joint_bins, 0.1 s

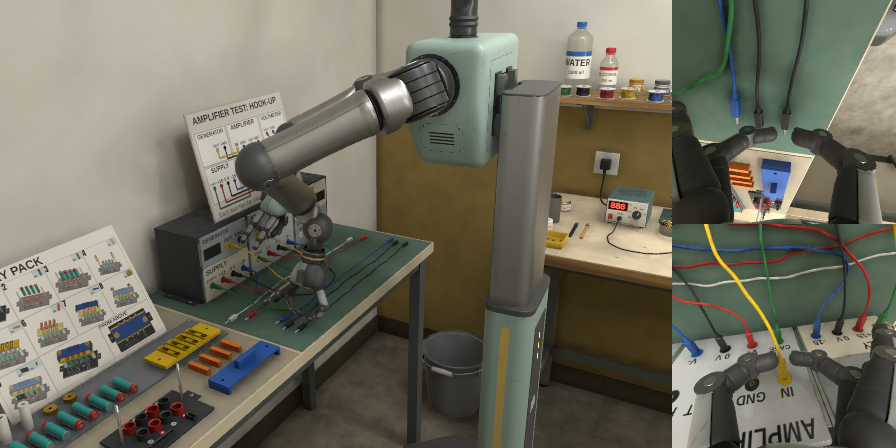R joints 76 5 -103 68 -58 -17 64, 605 41 120, 24 11 -96, 4 99 13, 10, tips 0 -15 129, 23 96 134, 0 13 131, -23 97 134. L joints 65 41 -115 110 -69 -41 160, 356 264 31, 9 24 -97, -100 4 -8, 14, tips 0 17 129, 23 -102 129, 0 -15 130, -23 -103 129. Torso joints 930. Base. Camera -407 1434 815, 46 -81 -36, -88 -48 -3

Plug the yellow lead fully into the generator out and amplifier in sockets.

128 128 128 128 128 128 128 4 128 128 128 128 128 128 128 127 128 128 128 128 128 128 128 128 128 128 128 28 128 128 128 128 128 128 128 128 128 128 128 128 128 128 128 128
